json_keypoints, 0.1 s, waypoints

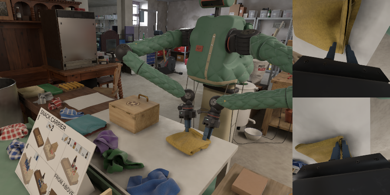R 449 155 21, 20 29 -93, -98 6 -19, 8. L 439 279 21, 38 5 -92, -92 -3 -38, 30. Camera 1325 798 616, -60 -72 -35, -77 63 2
{"right": {"points": [424.2, 119.6, 133.2, 462.2, 154.0, 23.8, 435.0, 155.6, 18.4]}, "left": {"points": [393.5, 273.2, 131.7, 416.2, 278.7, 11.4, 462.6, 280.0, 30.7]}}

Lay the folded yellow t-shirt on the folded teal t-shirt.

{"right": {"points": [424.8, 121.3, 133.0, 462.6, 154.2, 23.1, 435.8, 155.7, 17.7]}, "left": {"points": [396.9, 273.4, 126.0, 423.5, 279.3, 6.9, 465.5, 280.9, 25.2]}}
